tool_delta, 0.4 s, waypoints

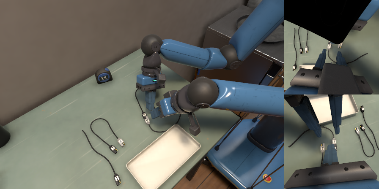R 3 581 409, -6 86 -51, -86 -30 -42, 0. L 34 557 361, -44 85 29, 86 31 41, 36. Camera 636, -4 78 63, 100 5 0

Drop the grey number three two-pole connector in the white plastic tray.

R481519506528504521535 L500500500
